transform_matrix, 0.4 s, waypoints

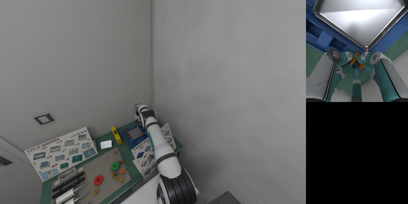R 767 -178 122, 5 -2 -100, 96 -27 6, 26, tips 0 -22 148, 14 -4 146, 13 18 148, -11 14 146, -17 -6 146. Base. Camera 17 138 1033, 67 -44 -60, -55 -83 0
matrix: 0.274 0.960 0.054 0.767 0.962 -0.274 -0.018 -0.178 -0.002 0.057 -0.998 0.122; gripper: 0.026; thumb: 0.000 -0.022 0.148; index: 0.014 -0.004 0.146; middle: 0.013 0.018 0.148; ring: -0.011 0.014 0.146; little: -0.017 -0.006 0.146
base: 0.000 0.000 0.000

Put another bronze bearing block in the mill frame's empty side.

matrix: 0.274 0.960 0.055 0.766 0.962 -0.274 -0.018 -0.178 -0.002 0.057 -0.998 0.122; gripper: 0.033; thumb: 0.000 -0.028 0.147; index: 0.020 -0.007 0.145; middle: 0.016 0.022 0.147; ring: -0.014 0.020 0.147; little: -0.022 -0.008 0.146
